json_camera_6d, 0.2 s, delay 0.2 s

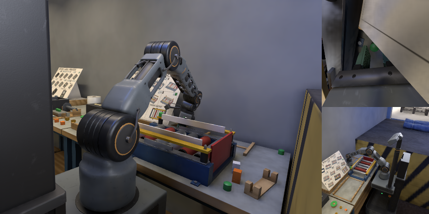R 94 121 943, -31 93 19, 12 -16 98, 31. Base. Camera 299, 6 -98 -17
{"arm": {"position": [0.094, 0.121, 0.943], "rotation": [-0.943, -0.328, 0.061, 0.121, -0.164, 0.979], "gripper": 0.031}, "base": [0.000, 0.000, 0.000]}

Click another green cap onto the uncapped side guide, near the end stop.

{"arm": {"position": [0.092, 0.129, 0.944], "rotation": [-0.943, -0.328, 0.061, 0.121, -0.165, 0.979], "gripper": 0.000}, "base": [0.000, 0.000, 0.000]}
